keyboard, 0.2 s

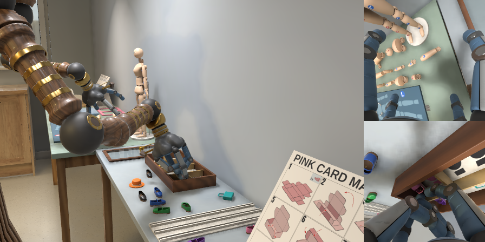R 7 465 1178, 44 88 -16, 83 -33 45, 0, tips 0 35 114, 12 2 175, 0 -8 139, -11 0 176. L -385 320 1734, 38 78 49, 70 10 -70, 195, tips 0 110 179, 110 0 179, 0 -110 179, -110 0 179. Base. Camera 500, 0 21 98, 100 0 0

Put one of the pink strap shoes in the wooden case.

R> index 4 0 1 ring 2 -1 0
